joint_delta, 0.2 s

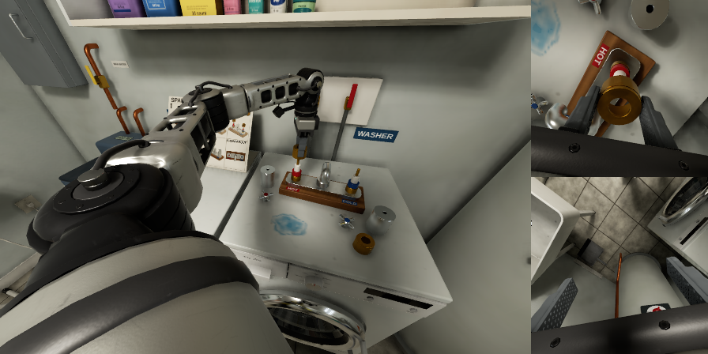R joints -12 133 39 93 -45 104 -151, 358 -310 420, 0 0 -100, 0 100 0, 110. L joints 92 60 -85 69 -92 97 152, 501 443 175, 0 0 -100, 61 80 0, 48. Torso joints 438. Base. Head 55 38. Camera 90 71 474, 46 64 -61, 82 -58 0

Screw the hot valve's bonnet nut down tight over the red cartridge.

L494501499501500493498490 B500500500
